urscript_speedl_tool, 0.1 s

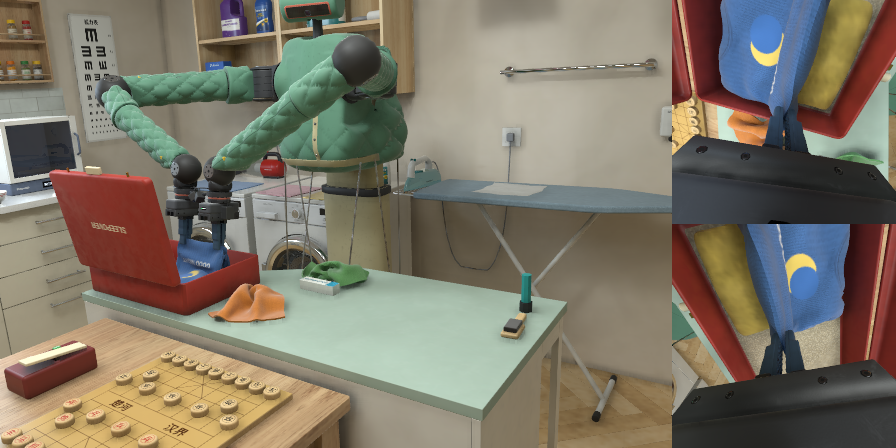R -467 432 1650, -10 99 -13, -57 -16 -80, 6. L -353 432 1569, -9 99 -13, 57 15 81, 5. Base. Camera 1375, -1 24 97, 100 5 0

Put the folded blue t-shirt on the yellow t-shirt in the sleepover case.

speedl(in_tool([0.000, -0.079, 0.052, 0.18, -0.04, -0.01]), a=5) # right
rq_move(246) # right
speedl(in_tool([0.003, 0.076, 0.055, -0.18, 0.02, -0.01]), a=5) # left
rq_move(248) # left
set_base([0.000, 0.000, 0.00])
